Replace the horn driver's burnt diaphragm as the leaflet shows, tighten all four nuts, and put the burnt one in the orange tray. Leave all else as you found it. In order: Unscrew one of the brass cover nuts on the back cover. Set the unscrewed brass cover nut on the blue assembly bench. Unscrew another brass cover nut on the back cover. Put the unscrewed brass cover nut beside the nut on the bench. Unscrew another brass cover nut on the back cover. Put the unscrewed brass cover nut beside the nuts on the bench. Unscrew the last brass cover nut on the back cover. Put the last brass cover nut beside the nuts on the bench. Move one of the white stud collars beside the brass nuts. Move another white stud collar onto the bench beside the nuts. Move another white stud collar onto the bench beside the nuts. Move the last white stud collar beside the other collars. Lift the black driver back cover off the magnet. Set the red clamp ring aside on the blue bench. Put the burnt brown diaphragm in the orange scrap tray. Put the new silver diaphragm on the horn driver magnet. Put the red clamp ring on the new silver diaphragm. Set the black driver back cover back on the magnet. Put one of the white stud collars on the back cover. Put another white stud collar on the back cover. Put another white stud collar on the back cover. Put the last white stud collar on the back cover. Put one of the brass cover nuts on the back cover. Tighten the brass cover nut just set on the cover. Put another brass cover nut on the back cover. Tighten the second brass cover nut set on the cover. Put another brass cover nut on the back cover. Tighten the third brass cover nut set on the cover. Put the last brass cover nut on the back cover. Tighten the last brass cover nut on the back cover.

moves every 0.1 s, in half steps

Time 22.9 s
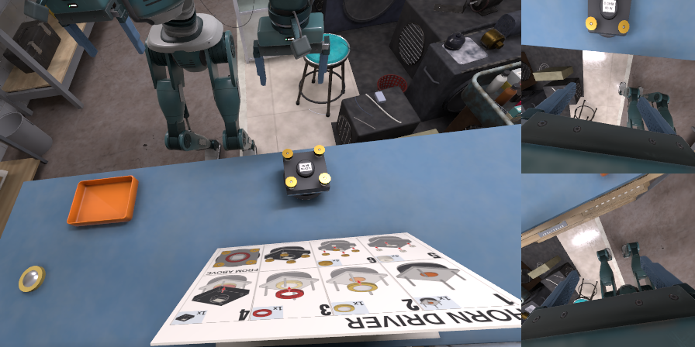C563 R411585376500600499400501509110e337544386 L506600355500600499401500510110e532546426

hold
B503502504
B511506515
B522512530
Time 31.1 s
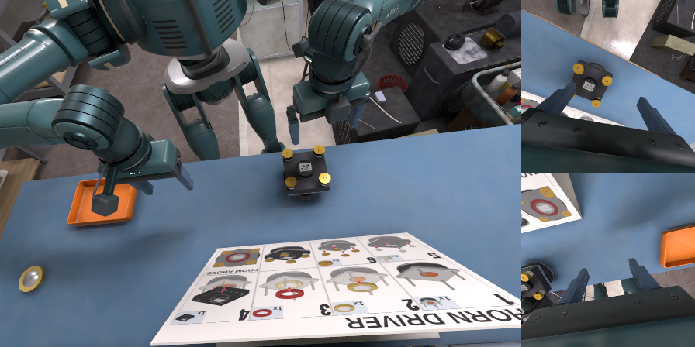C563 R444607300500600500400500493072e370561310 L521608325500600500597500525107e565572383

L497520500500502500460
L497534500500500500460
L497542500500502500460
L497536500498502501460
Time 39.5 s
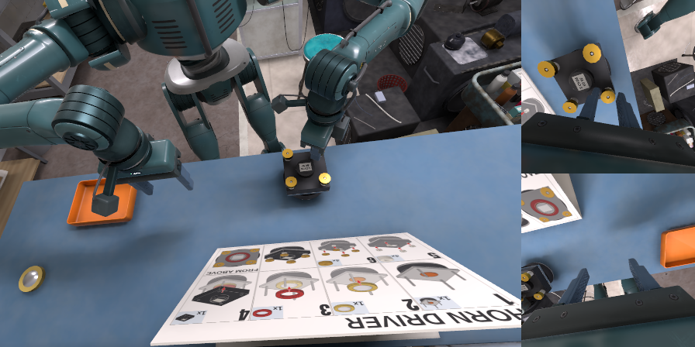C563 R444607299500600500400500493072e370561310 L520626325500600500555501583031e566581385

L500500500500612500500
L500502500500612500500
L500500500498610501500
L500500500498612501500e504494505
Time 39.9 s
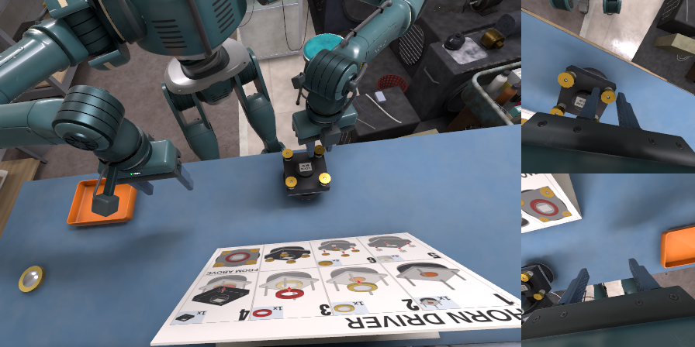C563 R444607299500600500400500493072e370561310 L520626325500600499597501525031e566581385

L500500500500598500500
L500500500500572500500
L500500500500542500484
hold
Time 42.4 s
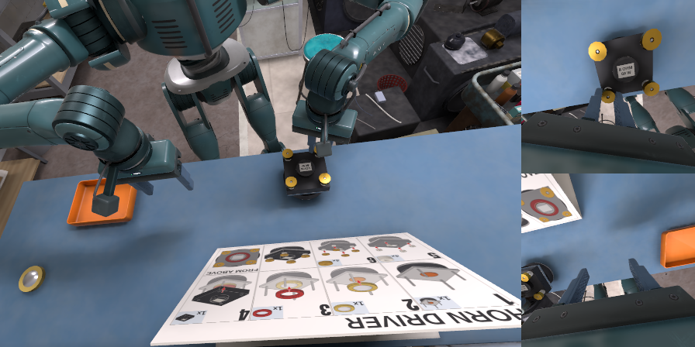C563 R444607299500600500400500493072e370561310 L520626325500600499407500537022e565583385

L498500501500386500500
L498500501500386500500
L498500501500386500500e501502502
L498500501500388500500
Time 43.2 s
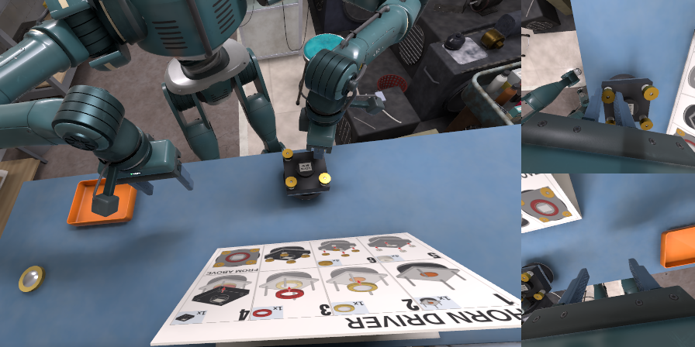C563 R444607299500600500400500493072e370561310 L520626325500600499475499403022e565584384

L498500501500388500500
L498500501500412500500
L498500501500458500500
hold
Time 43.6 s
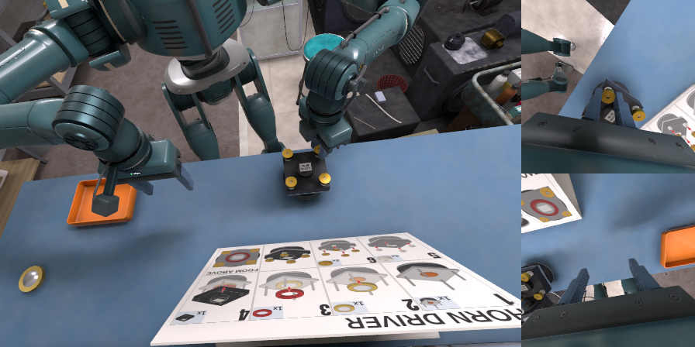C563 R444607299500600500400500493072e370561310 L520626325500600499544499410022e565585384

hold
L498500501500500500510
L498500501500500500509
hold
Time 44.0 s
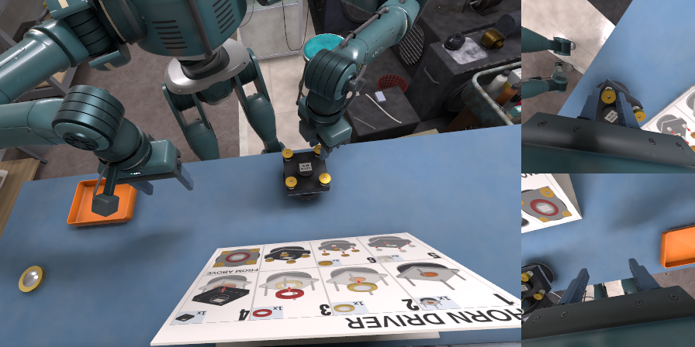C563 R444607300500600500400500493072e370561310 L520626326500600500545500411031e565585384

hold
L502500499498508501500
L500500500498550501500
L500500500500594500500
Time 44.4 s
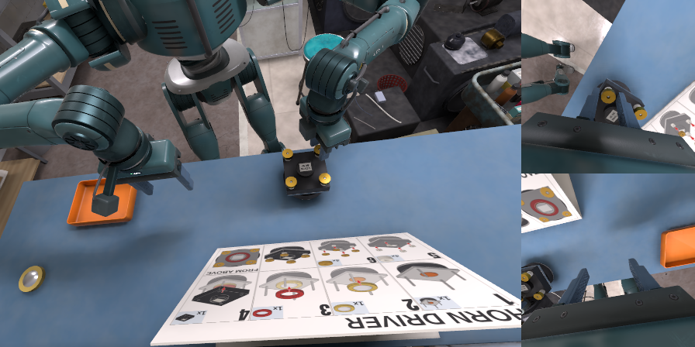C563 R444607300500600500400500493072e370561310 L520626326499600499531499405031e565585385

L500500500502614499500e500486497
L500500500500618500500
L502498499500618500500
L500500500500620500500
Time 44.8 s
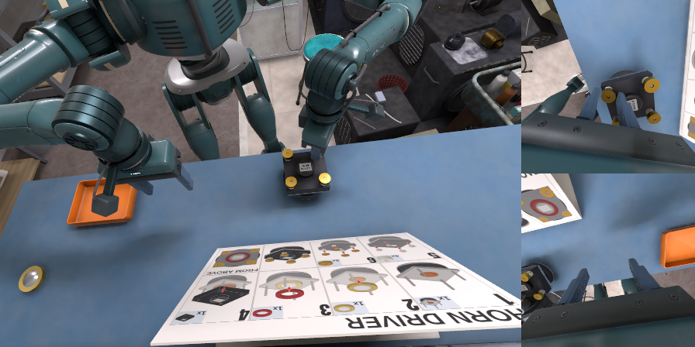C563 R444607299500600500400500493072e370561310 L520626326500600499457499410031e565584385

L500500500500618500500
L500500500500618500500
L500500500500618500500e503492503
L500500500500620500500
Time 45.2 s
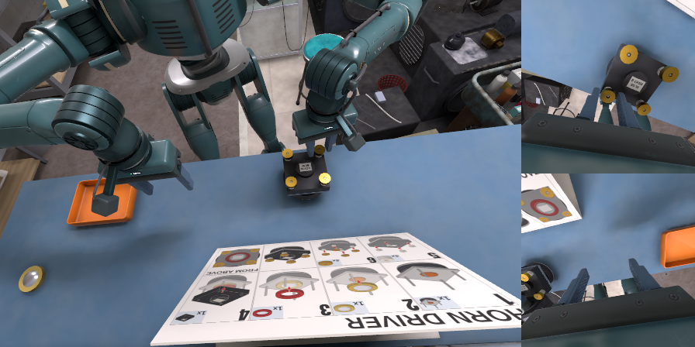C563 R444607299500600500400500493072e370561310 L520626325500600499401499488031e565583385

L500500500500618500500
L500502500500618500500
L500500500500618500500
L500500500499618498500e503488500
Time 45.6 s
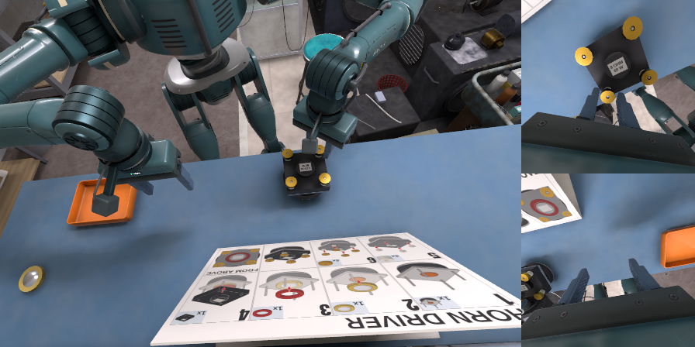C563 R444607299500600500400500493072e370561310 L520626325499600499428500569031e565583385

L500500500499618498500
L500498500500618500500
L500498500500618500500
L500500500500618500500
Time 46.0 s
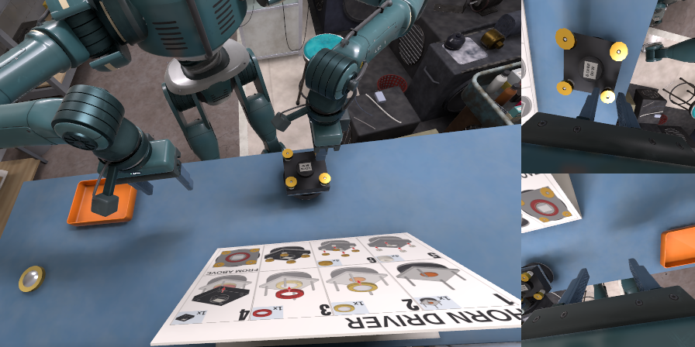C563 R444607299500600500400500493072e370562310 L520626326500600499508501600031e566581385

L500500500500618500500e500494500
L500500500500620500500
L500500500499620498500
L500500500500620500500
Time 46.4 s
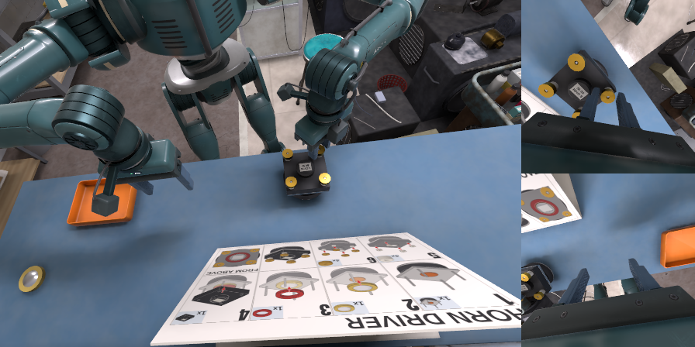C563 R444607300500600500400500493072e370561310 L520626326500600499582501557031e566581385

L500500500500618500500e501496502
L500500500500614500500
L500500500500590500500
L502500499500560500484
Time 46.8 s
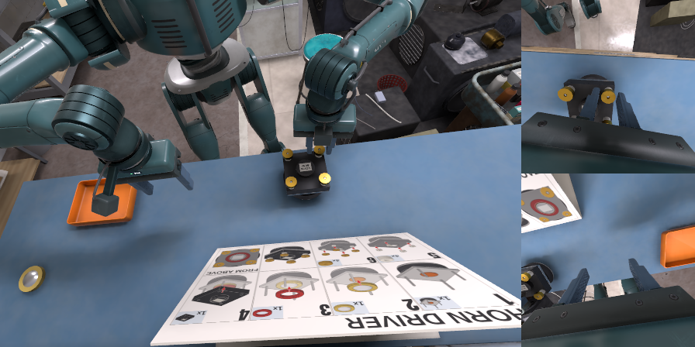C563 R444607300500600500400500493072e370561310 L520626326500600499598500481031e566580385

L502500499500530500500
L500500500
hold
L500500500500492500500
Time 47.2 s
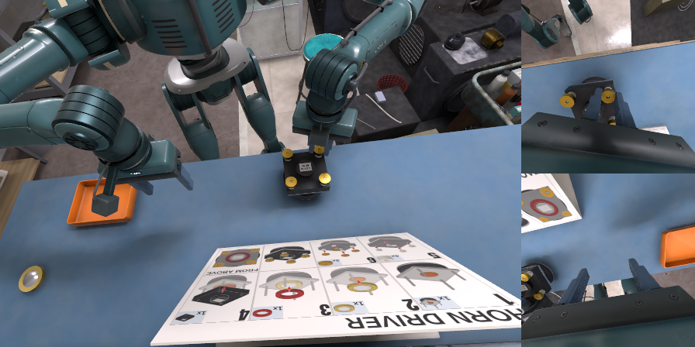C563 R444607299500600500400500493072e370561310 L520626325500600499595500468022e566580385

L500500500500452500492
L500500500500410500500e501498502
L500500500500390500500
L500500500500388500500
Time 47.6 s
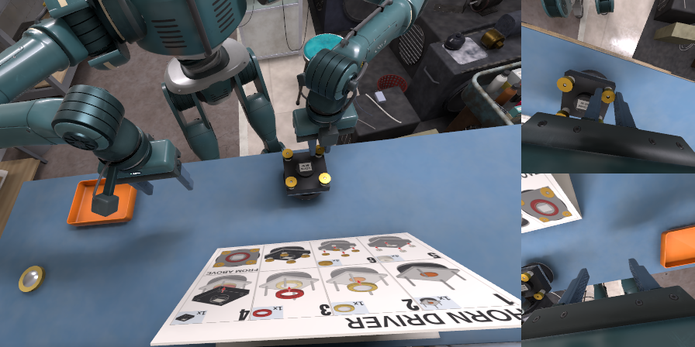C563 R444607299500600500400500493072e370561310 L520626325500600499597500522022e566580385

L500500500500386500500
L500500500500388500500e501500502
L500500500500388500500
L500500500500386500500
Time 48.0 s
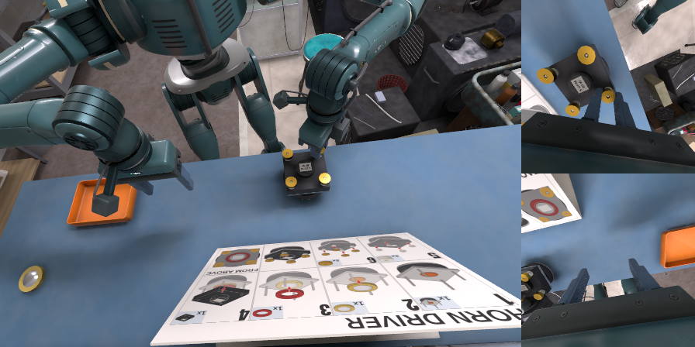C563 R444607300500600500400500493072e370561310 L520626325500600499548501588022e566581385

L500500500500386500500
L500500500500386500500e501500502
L500500500500388500500
L500500500500386500500
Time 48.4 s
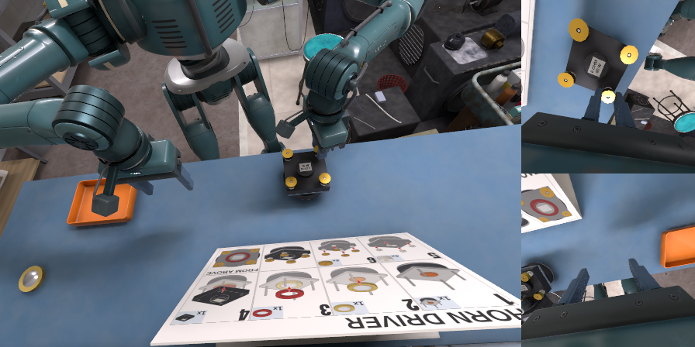C563 R444607299500600500400500493072e370561310 L520626325500600499467501594022e566581385

L500500500500386500500
L500500500500386500500e500502500
L500500500500388500500
L500500500500388500500
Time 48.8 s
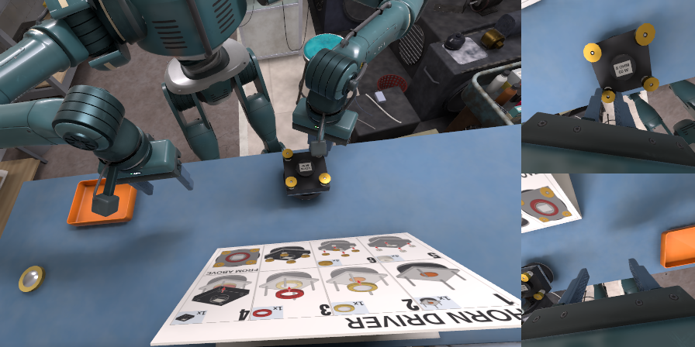C563 R444607300500600500400500493072e370561310 L520626325500600499407500537022e565582385

L500500500500388500500e500500500
L500500500500386500500
L500500500500386500500
L500500500500388500500
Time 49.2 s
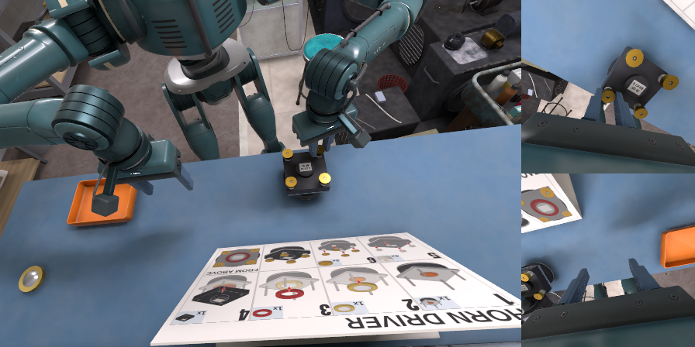C563 R444607299500600500400500493072e370561310 L520626325500600499411500455022e565583385

L500500500500388500500e500502500
L500500500500386500500
L500500500500386500500
L500500500500388500500
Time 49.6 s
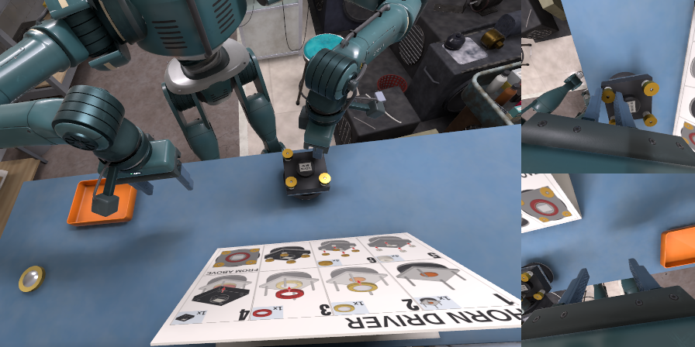C563 R444607300500600500400500493072e370561310 L520626325500600499475499403022e565584384

L500500500500386500500e499500498
L500500500500394500500
L500500500500434500500
hold
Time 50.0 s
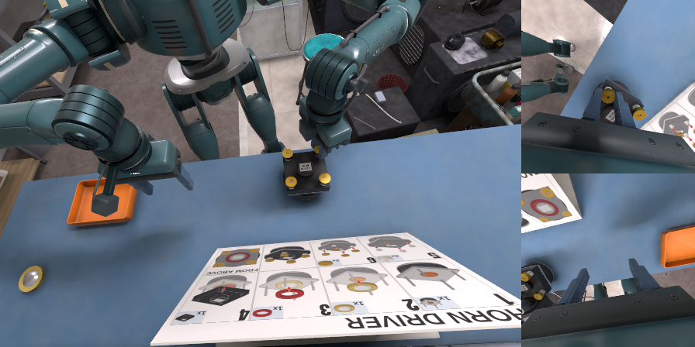C563 R444607299500600500400500493072e370561310 L520626325500600499543500410022e565585384

hold
L500500500500500500500
L500500500500500500510
L500500500500500500509
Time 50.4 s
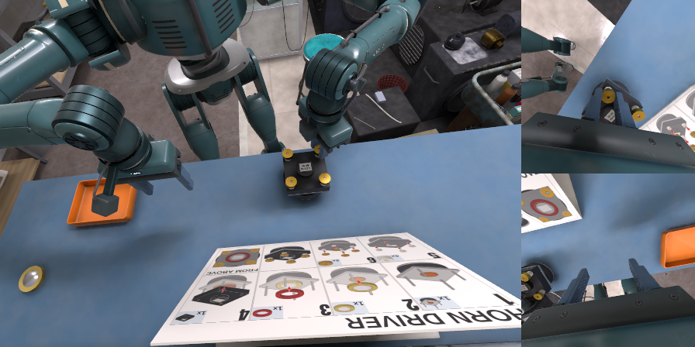C563 R444607300500600500400500493072e370561310 L520626325500600499545500411026e565585384

hold
hold
L500500500500508500500
L500500500500550500500
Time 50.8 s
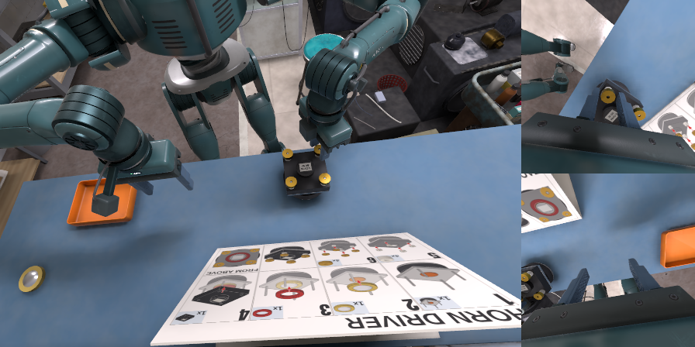C563 R444607300500600500400500493072e370561310 L520626325500600499539500408031e565585384

L500500500500594500500
L500500500500614500500
L500500500500616500500e503490500
L500500500500618500500
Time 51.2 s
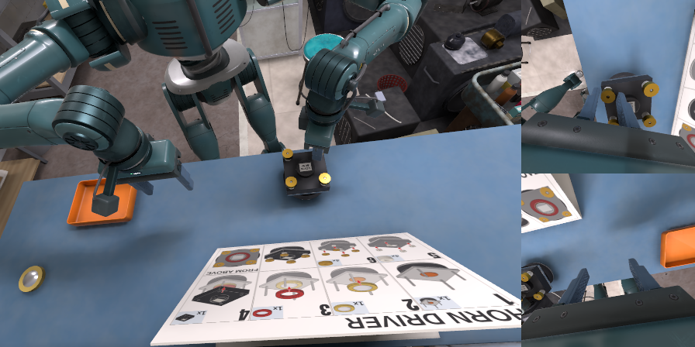C563 R444607300500600500400500493072e370562310 L520626325500600499457499410031e565584384

L500498500500618500500
L500498500500620500500
L500500500500618500500e501492502
L500502500500620500500
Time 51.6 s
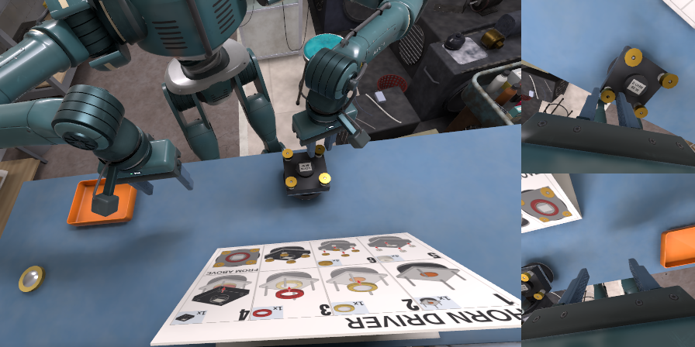C563 R444607299500600500400500493072e370561310 L520626325500600499403499476031e565583385

L500500500500618500500
L500502500500620500500
L500500500500618500500
L500500500500618500500e501492502
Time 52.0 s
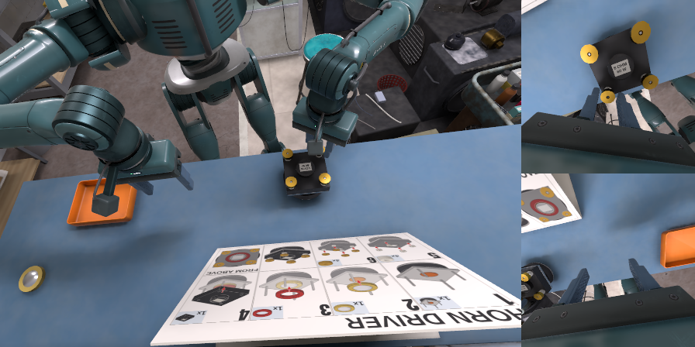C563 R444607300500600500400500493072e370561310 L520626325499600499414500551031e565583385

L500500500500618500500
L500500500499618498500
L500500500499620498500
L500498500500620500500
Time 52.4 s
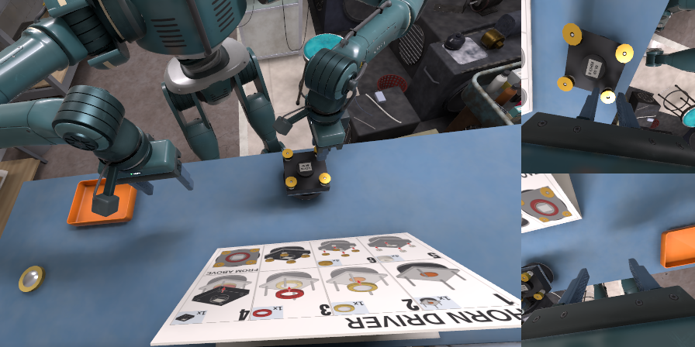C563 R444607299500600500400500493072e370561310 L520626325500600499486501599031e566581385

L500500500500618500500e500490497
L500500500500618500500
L500500500500618500500
L500498500500618500500
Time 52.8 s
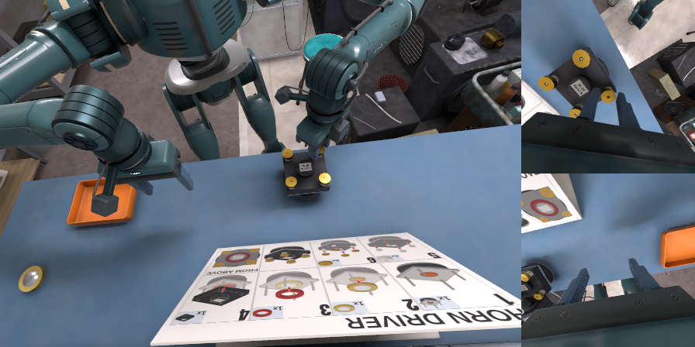C563 R444607299500600500400500493072e370562310 L520626325500600499575501566031e566580385

L500502500500618500500
L500500500500618500500e501492502
L500500500500614500500
L500500500500588500500
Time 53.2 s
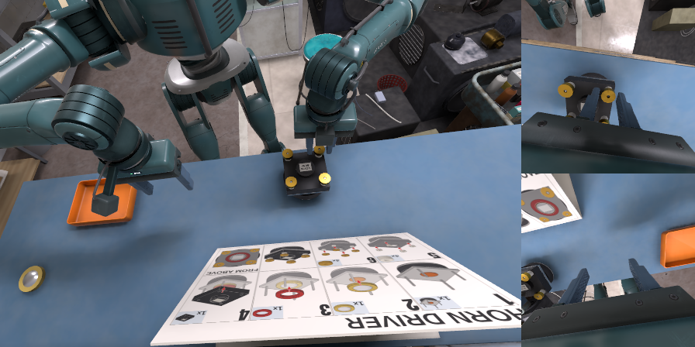C563 R444607300500600500400500493072e370561310 L520626325500600500599500487031e566579385

L500502500500558500484
L502500499500530500500
hold
hold
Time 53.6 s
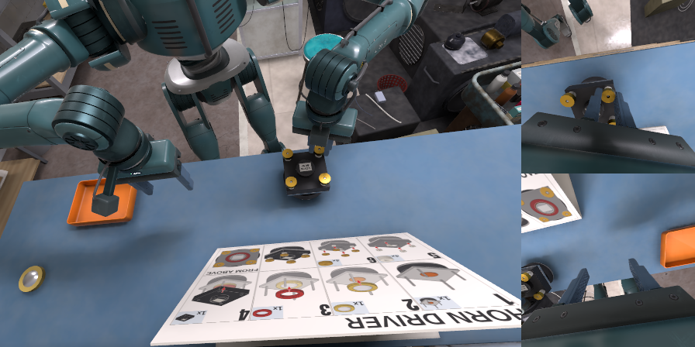C563 R444607300500600500400500493072e370561310 L520626325500600500595500468022e566580385

L500500500500492500500
L500500500500454500492
L500500500500412500500
L500500500500390500500e501498502
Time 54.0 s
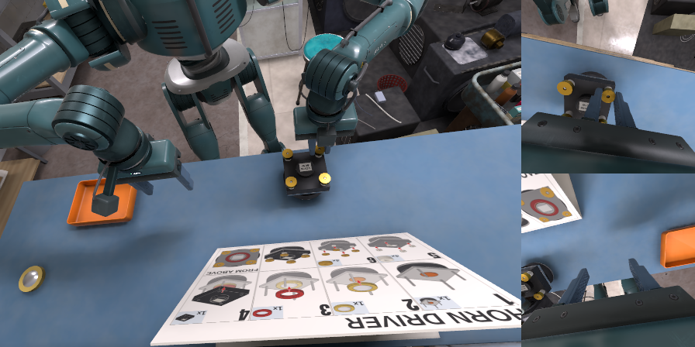C563 R444607299500600500400500493072e370561310 L520626325500600500599500512022e566580385

L500500500500386500500
L500500500500386500500
L498500501500388500500
L498500501500388500500
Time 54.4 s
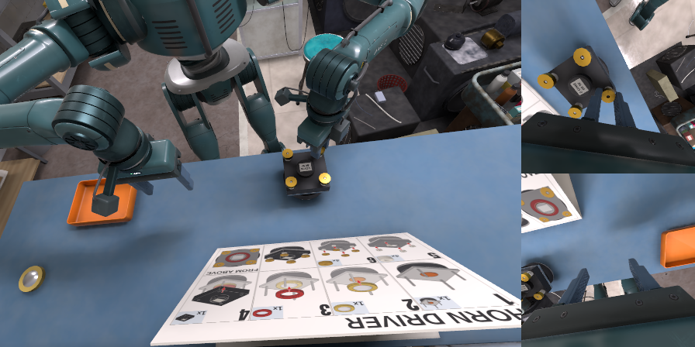C563 R444607299500600500400500493072e370561310 L521626325500600499565501576022e566581385

L498500501500386500500e500498500
L498500501500388500500
L498500501500388500500
L499500498500386500500
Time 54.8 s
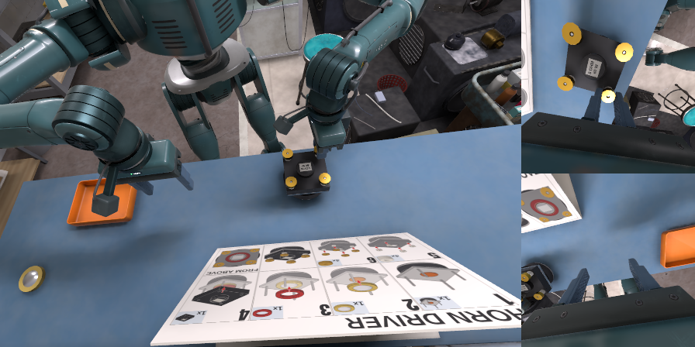C563 R444607299500600500400500493072e370561310 L521626325500600499476501597022e566581385

L499500498500386500500
L499500498500386500500e500502500
L499500498500386500500
L499500498500388500500
